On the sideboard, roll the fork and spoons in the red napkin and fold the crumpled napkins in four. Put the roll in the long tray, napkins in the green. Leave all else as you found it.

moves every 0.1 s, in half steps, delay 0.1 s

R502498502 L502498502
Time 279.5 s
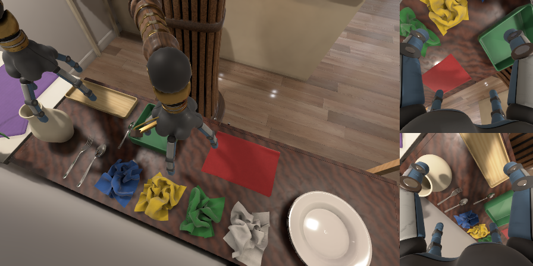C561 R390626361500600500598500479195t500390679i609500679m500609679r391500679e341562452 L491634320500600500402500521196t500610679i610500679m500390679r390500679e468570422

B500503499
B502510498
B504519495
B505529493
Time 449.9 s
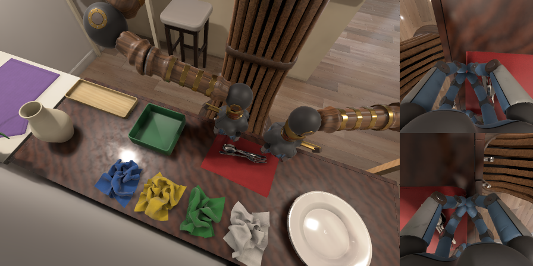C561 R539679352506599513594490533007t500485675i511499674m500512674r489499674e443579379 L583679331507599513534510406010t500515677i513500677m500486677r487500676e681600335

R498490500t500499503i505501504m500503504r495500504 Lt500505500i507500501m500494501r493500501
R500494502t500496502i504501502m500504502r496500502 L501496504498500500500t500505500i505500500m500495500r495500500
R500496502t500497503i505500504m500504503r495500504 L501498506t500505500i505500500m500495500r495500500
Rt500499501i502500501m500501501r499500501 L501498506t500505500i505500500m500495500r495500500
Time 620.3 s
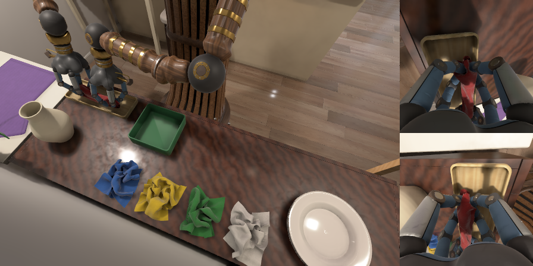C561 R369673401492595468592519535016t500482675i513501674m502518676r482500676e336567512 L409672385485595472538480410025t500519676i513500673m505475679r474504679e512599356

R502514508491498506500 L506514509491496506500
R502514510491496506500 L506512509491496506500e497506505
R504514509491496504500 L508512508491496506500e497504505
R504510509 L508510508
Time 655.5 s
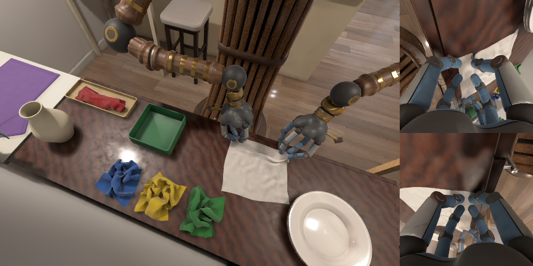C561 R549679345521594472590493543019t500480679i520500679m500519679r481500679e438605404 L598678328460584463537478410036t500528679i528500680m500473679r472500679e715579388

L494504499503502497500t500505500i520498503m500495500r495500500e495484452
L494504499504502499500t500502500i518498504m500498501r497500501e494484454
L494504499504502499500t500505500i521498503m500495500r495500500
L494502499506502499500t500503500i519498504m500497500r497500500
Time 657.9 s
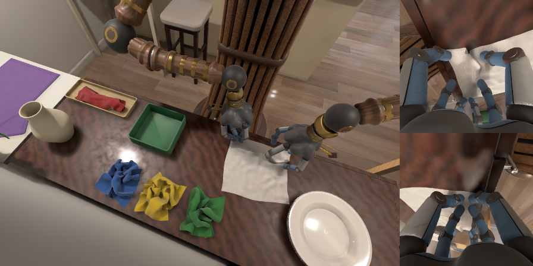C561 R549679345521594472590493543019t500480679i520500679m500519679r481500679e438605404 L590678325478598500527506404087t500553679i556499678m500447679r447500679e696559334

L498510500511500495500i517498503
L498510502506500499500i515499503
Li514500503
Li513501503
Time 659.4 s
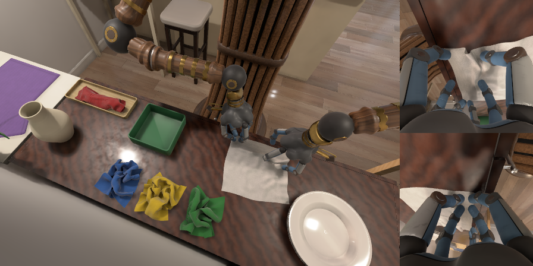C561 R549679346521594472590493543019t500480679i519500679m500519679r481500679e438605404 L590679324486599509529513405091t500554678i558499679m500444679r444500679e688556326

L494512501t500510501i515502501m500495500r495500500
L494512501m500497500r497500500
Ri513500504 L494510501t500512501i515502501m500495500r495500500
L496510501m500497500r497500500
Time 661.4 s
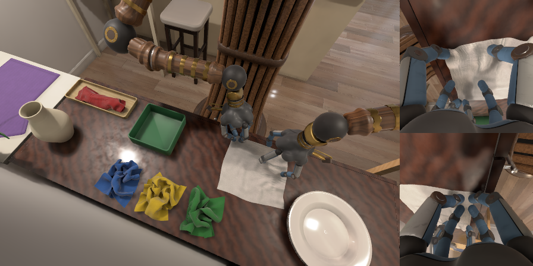C561 R549679346521594472590493543019t500480679i520500679m500519679r481500679e438605404 L585679322486599506530510405109t500572678i560500678m500444677r444500677e685558324

hold
Ri512499505 Li500500501m500500501r500500501
Lm500499501r499500501
Li501500501
hold
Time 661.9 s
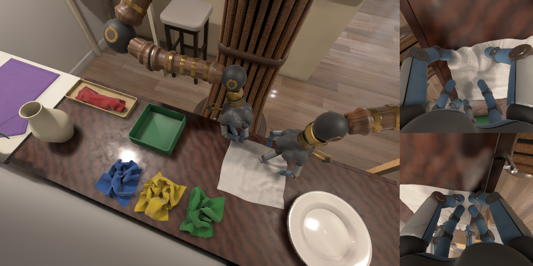C561 R549679346521594472590493543019t500480679i520500679m500519679r481500679e438605404 L585679322485599506530510405100t500565678i556500678m500446678r446500678e686559324

Lt500497500m500499500r499500500
Ri512500504 L496506509505500503500i502500501m500498501r498500501
L498506509501500506500i504500501m500495501r495500501
L500506510497500507500i505499501m500493501r493500501
L500504510494500510500i506499501r494500500
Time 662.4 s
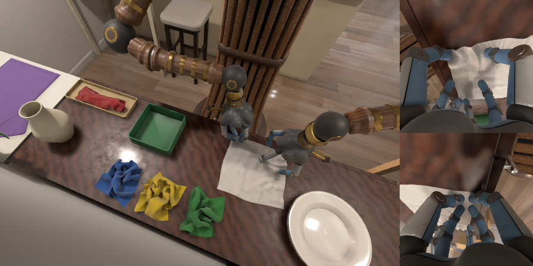C561 R549679345521594472590493543019t500480679i520500679m500519679r481500679e438605404 L585679322484599506529511405100t500563678i556501678m500444679r444500679e687559325

L500502510491500512500i508499502
Ri511499505 L502500510487500513500i509498503
L507502513490498510500i511497503
L512502516494496508500i512498503
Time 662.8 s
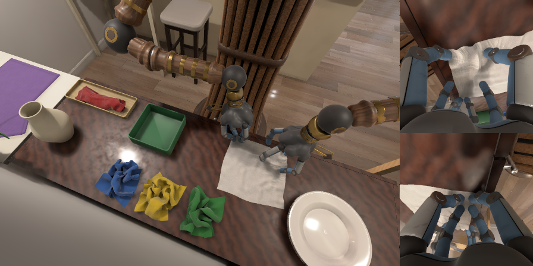C561 R549680345521594472590493543019t500480679i520500679m500519679r481500679e438605404 L586678323479598499528505404105t500563678i556501677m500439679r438500679e692560330

L514504515i514497503
L511504514497498505500i515498503
L509506510i516498503
L506506509i517499503
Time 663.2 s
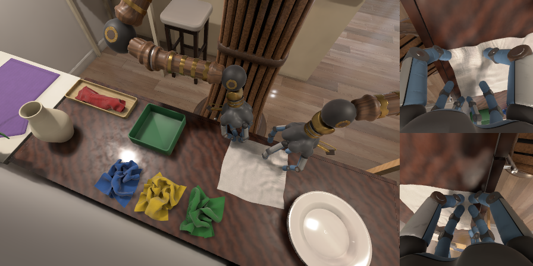C561 R549679345521594472590493543019t500480679i520500679m500519679r481500679e438605404 L588678325476597495530502405105t500563678i556500678m500439679r438500679e697561336

Li518499503
Li518499503
Li519499503
Ri511499505 Li520499502
Rt500499500m500501500r499500500 Li520499502
R498502502 Li521499502
R498498502t500497500i514499505m500503500r497500500 L503506503i520500502
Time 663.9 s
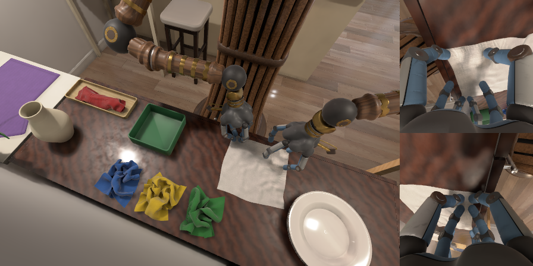C561 R549679345521594472590493543019t500480679i520500679m500519679r481500679e438605404 L589678326476597495530503405105t500563678i559499678m500439679r438500679e697561336

R498494502 L503502503i520500502
R498488502t500498500i513499504m500503500 L501498504
R498486498t500497500i513500503m500504500r496500500 L500494502
R499486494i508500501m500503500r497500500 L500490502t500498501i505501501m500501500r501500500
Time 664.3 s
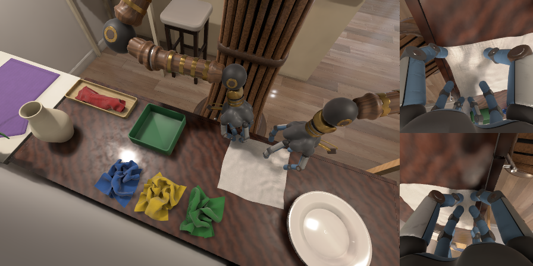C561 R549678345521594472590493543025t500478679i526500681m500522679r478500679e438604404 L589677326476597495530503405105t500563678i565498679m500439679r438500679e698560336

R497488488502498502500t500495500i500500497m500505500r495500500 L497490497500498502500i495502499
R496492480507498503500t500498500i492500496m500502500r497500500 L493490489502496500500t500497500m500502500r503500500
R493496477507498503500t500495500i496500497m500505500r495500500 L492494483503494497500i490501499
R494498475506498501500t500497500i497500498m500503500r497500500 L491498479503494497500t500497500i488500500m500503500r504500500
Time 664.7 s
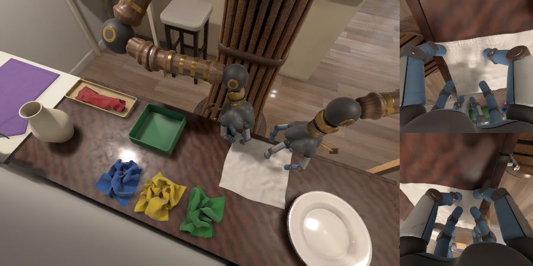C561 R548676342520595475590493544034t500473679i533500681m500527679r473500679e439603401 L589675324476597496531503405102t500560679i569500679m500439679r439500679e698559335

R492500475506500501500t500494500i503500499m500506500r494500500 L491500479503496497500t500496499i496500499m500506499r505500499
R495498477506498501500t500498500i501500500m500503501r497500501 L491500479503496497500t500498500i499500500m500503500r502500500
R495498477505498503500t500495500i506500500m500506500r494500500 L491500479505494497500t500498500i496500500m500502500r502500500
R495498477505498503500t500498500i503500500m500503500r497500500 L493500479505494497500i496500500m500502500r502500500
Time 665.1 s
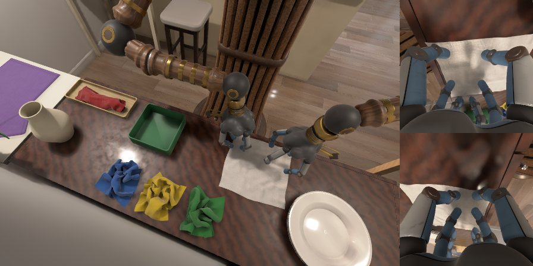C561 R547676337519596480589491545044t500468679i532500679m500531679r468500679e440600396 L587675319479598498535506407093t500557678i561500679m500444679r444500679e694558331

R494498475506498501500t500494500i506500500m500506500r494500500 L493500477503496497500t500494499i489500498m500509498r509500498
R495498477506500501500t500498500i502500500m500502500r498500500 L491500477503496497500t500496500i497500500m500504500r504500500
R493498477506500501500t500494500i506500500m500507500r494500500 L491500479503494497500i496500500
R492498475506498501500t500498500i503500500m500503500r498500500 L491500479503494495500t500498500i497500500m500503500r503500500
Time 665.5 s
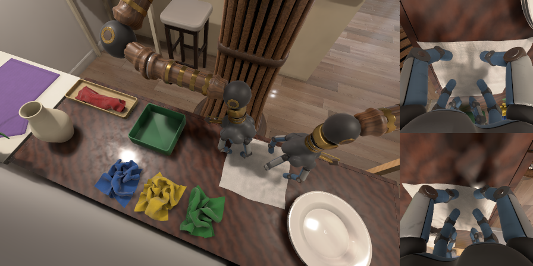C561 R546675331518597485589491545054t500463679i537500679m500536679r463500679e442598391 L585675314481598501539509408084t500552678i554500678m500449678r449500678e690557327

R494498475507498503500t500493500i507500500m500507500r493500500 L491500479503496495500t500499500i499500500m500501500r501500500
R494498475505498503500t500498500i502500500m500502500r497500500 L493502479505496497500
R495498477504498501500t500493500i507500500m500507500r493500500 L492504483503496497500t500496499i494500499m500505499r505500499
R495498477506500501500t500498500i503500500m500502500r497500500 L493506487502496498500t500499500i499500500m500501500r501500500
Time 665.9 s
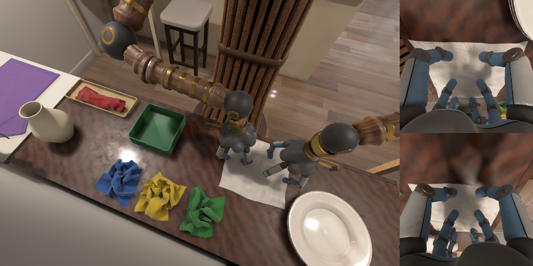C561 R545675325516598490588490546065t500458679i542500679m500542679r458500679e444595386 L584676309484599504543511410082t500551678i552500678m500450678r450500678e686557323

R495500479507498503500t500494500i507500500m500506500r494500500 L497506495t500499500i498500500m500502500r502500500
R494502481504498501500 L498508498t500495499i492500498m500508498r508500498
R496508491m500504500 L498508502t500500501i499500500m500501500r501500500
R498512498500500500500 L499506504i501500501m500497501r497500501
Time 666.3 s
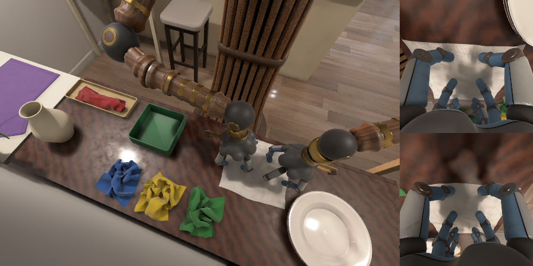C561 R544675320515599495588489546074t500453679i547500679m500546679r453500679e447593381 L583677306485599505545511411077t500549678i550500678m500453678r452500678e683558322

R498510502r499500500
R498506502 L498500502
hold
hold
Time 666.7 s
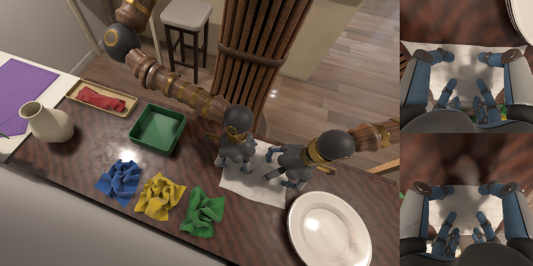C561 R544678319516599496588488546079t500451679i550500679m500549679r451500679e448594382 L583679307485599505545511411078t500549679i549500679m500452679r452500678e683559322

hold
R501500504 L502500502
R503500503500502500500 L504500501
R508500506500504500500 L506498501500502500500
R508502508 L508498500500504500500
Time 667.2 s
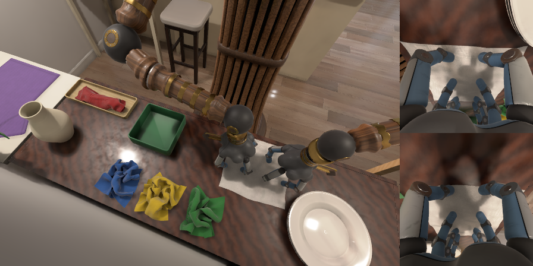C561 R544678319516599496588488546079t500451679i550500679m500549679r451500679e448594382 L584679306485599504545511411078t500549679i549500679m500451679r451500679e684559323

R508504506500502500500 L509502502
R507504505500502500500 L507504503500502500500
R503504505 L502504502
R501504504 L500504502
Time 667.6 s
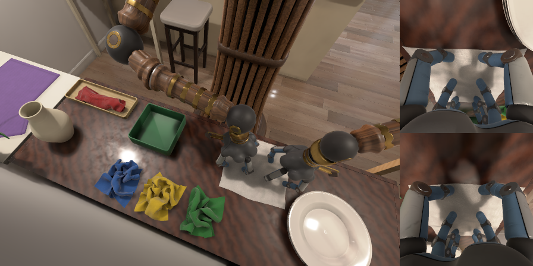C561 R546679320515599495589488544079t500451679i550500679m500549679r451500679e449596382 L585679306485599505543511410078t500549679i549500679m500451679r451500679e685558323

R498504502 L500504502
R498504502
Lt500502500
hold
Rt500498500
Lt500503501i502501501
